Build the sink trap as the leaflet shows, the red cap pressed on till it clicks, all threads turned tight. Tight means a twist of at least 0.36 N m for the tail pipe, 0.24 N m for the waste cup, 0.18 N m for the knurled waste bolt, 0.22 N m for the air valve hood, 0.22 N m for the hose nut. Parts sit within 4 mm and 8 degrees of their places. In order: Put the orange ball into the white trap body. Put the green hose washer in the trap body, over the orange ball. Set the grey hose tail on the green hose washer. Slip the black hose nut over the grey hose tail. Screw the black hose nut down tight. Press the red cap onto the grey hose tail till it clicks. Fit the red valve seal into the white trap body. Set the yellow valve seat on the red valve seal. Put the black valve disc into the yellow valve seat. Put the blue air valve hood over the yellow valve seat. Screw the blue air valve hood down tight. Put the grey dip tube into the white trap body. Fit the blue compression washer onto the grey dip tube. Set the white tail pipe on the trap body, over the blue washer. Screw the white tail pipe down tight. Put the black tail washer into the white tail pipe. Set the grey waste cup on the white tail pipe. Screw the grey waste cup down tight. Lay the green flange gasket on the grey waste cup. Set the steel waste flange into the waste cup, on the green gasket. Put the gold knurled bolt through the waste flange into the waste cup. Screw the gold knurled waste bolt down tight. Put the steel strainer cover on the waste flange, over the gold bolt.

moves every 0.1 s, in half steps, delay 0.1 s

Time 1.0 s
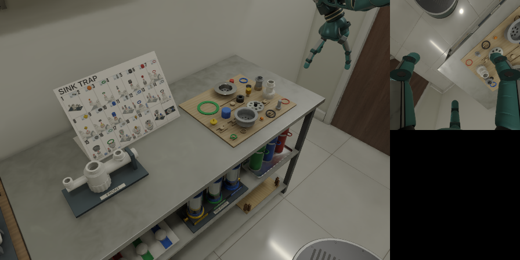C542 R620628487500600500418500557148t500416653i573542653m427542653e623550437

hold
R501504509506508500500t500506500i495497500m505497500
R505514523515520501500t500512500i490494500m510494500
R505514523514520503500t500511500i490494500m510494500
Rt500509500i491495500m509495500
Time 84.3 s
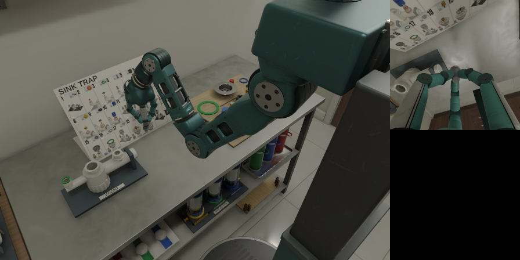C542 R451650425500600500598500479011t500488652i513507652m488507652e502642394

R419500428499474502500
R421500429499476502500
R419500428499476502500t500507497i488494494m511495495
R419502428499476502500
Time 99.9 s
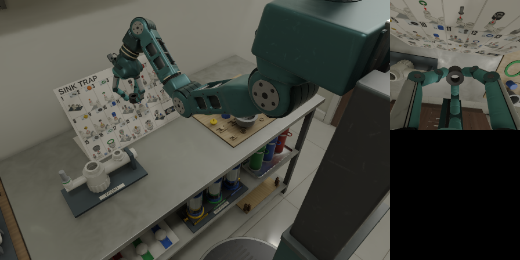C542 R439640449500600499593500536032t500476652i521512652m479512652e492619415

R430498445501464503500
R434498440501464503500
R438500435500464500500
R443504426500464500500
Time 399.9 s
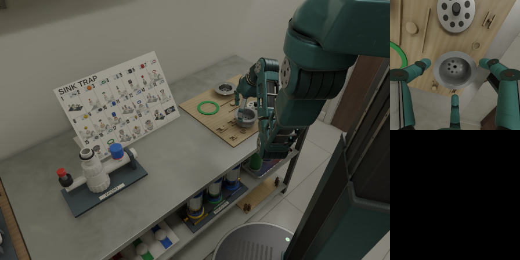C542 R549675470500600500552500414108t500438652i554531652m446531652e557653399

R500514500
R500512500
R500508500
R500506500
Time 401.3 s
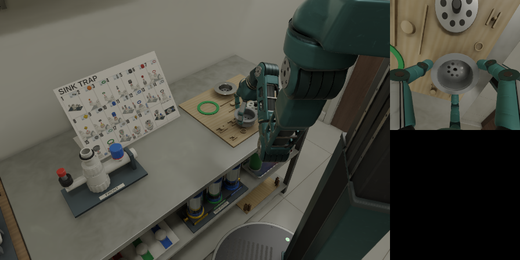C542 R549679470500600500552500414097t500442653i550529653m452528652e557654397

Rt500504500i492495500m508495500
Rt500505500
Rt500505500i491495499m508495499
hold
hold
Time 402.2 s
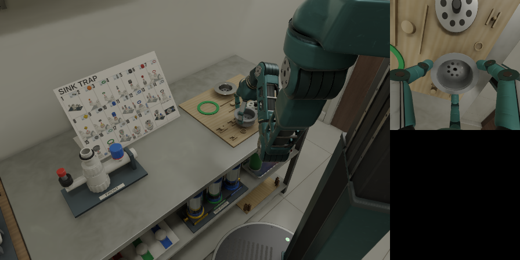C542 R549678470500600500552500414095t500443653i548528652m453527652e557654397

R474478502500492500500
R457476502500488500500
R444472502500482500500
R434466503500476500500
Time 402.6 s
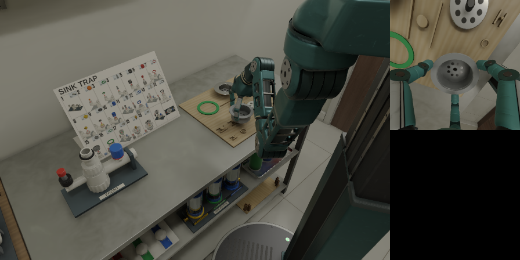C542 R542673470500600500557500418095t500443653i548528652m453527652e556653400

R423462502500470500500
R419462502499466502500
R417462502499464502500
R418464500500464500500
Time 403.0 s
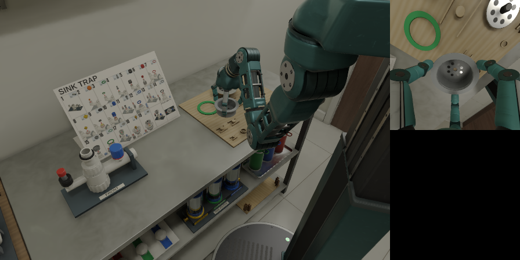C542 R526665470500600500574500433095t500443653i548528652m453527652e550650407

R418464498500464500500
R420466498499464502500
R421468497499464502500
R421468497500464500500
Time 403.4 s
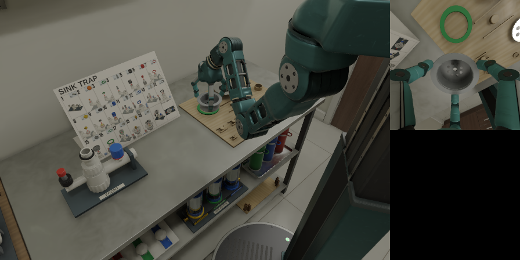C542 R508658470500600500590500456095t500443653i548528652m453527652e542645415

R419470496500464500500
R420472494499464502500
R422474493499466502500
R423474491500466500500
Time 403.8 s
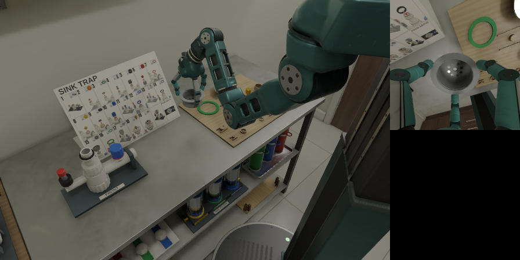C542 R491652469500600500598500481095t500443653i548528652m453527652e532638421

R422476488500464500500
R420476488499464502500
R420478486499464502500
R421478484502464501500
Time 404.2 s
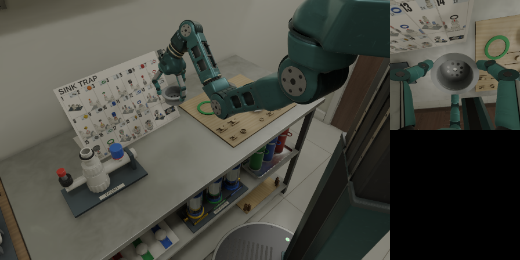C542 R474647467500600499600500508095t500443653i548528652m453527652e522630424

R422480480502464501500
R421480478499464502500
R422480474499464502500
R424482470500466500500
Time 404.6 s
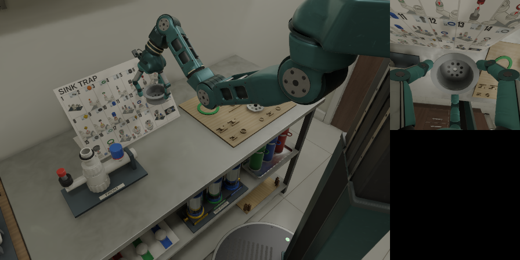C542 R457643462500600500594500534095t500443653i548528652m453527652e512621426

R425482466500466500500
R427482461499464502500
R429482455501464503500
R432484450502464501500
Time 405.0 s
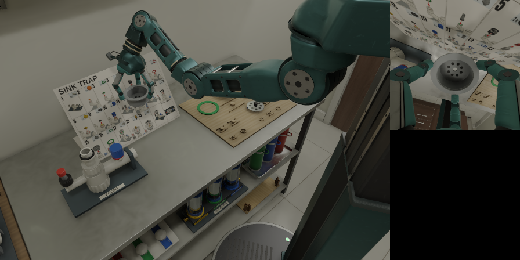C542 R441639455500600499582500558095t500443653i548528652m453527652e501610425

R436484445500464500500
R441484438499464502500
R445482431499464502500
R452482423500466500500
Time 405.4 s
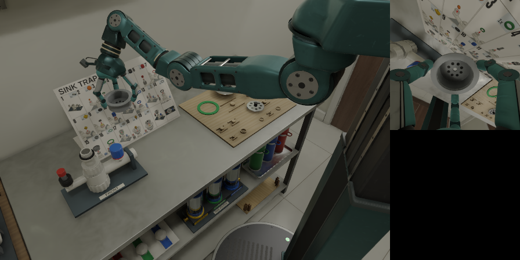C542 R427636442500600500563500577095t500443653i548528652m453527652e491598420

R458484418500466500500
R462486411499464502500
R467486409499464502500
R471486404500464500500
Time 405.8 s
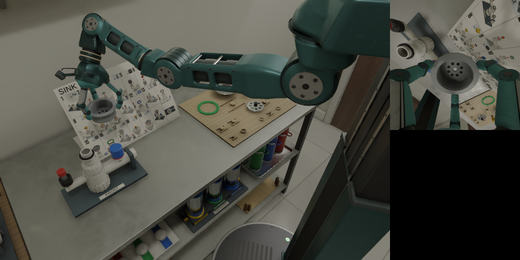C542 R419633424500600500541500591095t500443653i548528652m453527652e484591412

R475486399500466500500
R481490401500470500500
R487494407500474500500
R493500422498480499500
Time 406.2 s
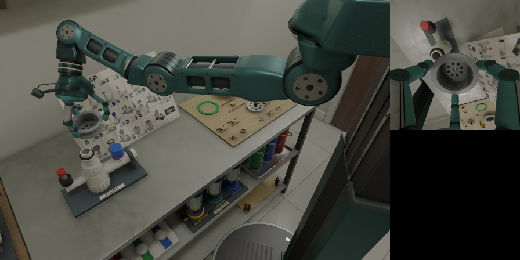C542 R414630403500600501518499598095t500443653i548528652m453527652e478589400

R495508439498486499500
R496514461500492500500
R498520480
R501518496
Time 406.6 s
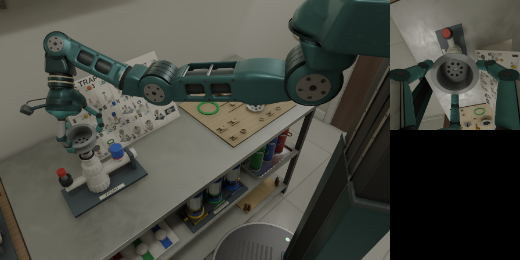C542 R412632391500600500509500600095t500443653i548528652m453527652e476591393

hold
hold
hold
hold
hold
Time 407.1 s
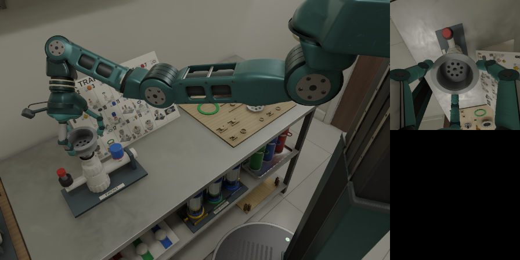C542 R413634391500600500509500600095t500443653i548528652m453527652e476592393

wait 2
R500502500498500499500
R500506500496500499500
R500506500496500499500
R500506500
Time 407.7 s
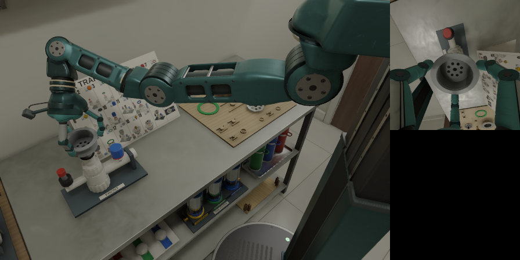C542 R413635391501600499509501600095t500443653i548528652m453527652e476592393

R500506500
R500508500
R500506500
R500506500
